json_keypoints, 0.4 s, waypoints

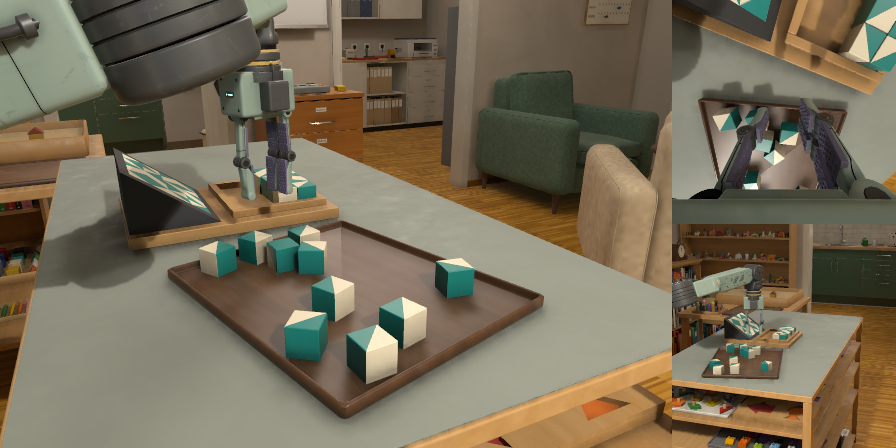R 668 139 92, 1 0 -100, 94 34 1, 40. Base. Camera 472 -538 272, 38 86 -33, 91 -41 -2
{"arm": {"points": [667.0, 138.7, 212.5, 640.0, 128.9, 92.2, 696.0, 149.0, 92.7]}, "base": [0.0, 0.0, 0.000]}

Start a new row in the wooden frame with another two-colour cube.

{"arm": {"points": [636.5, 86.0, 187.2, 610.9, 70.8, 67.2, 662.1, 101.0, 67.2]}, "base": [-0.1, -0.1, 0.000]}
